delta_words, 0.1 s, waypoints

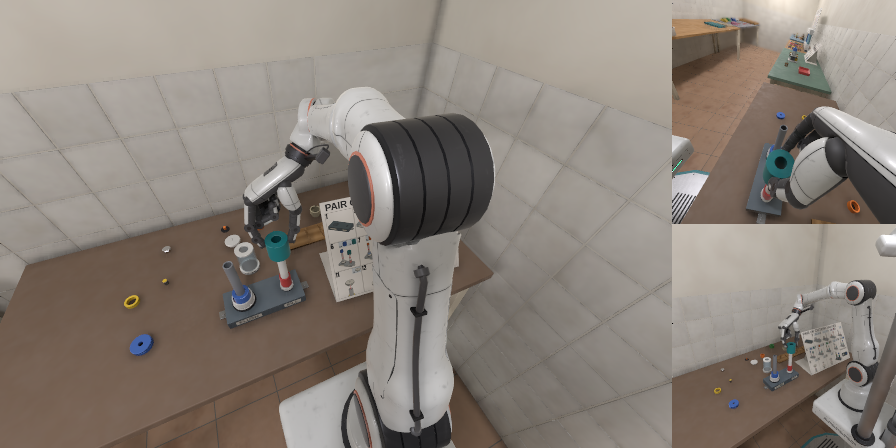R -143 497 438, 8 94 -34, -97 0 -22, 28, tips 21 34 176, 22 102 178, 9 64 89, -14 60 80, -31 59 72. Base. Camera 737, 0 71 70, 100 0 0

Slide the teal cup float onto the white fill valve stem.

R down 8 tipaway 1 tipleft 1 close 16t501509498i501490498m500500500r500500500l501500500 B500500500
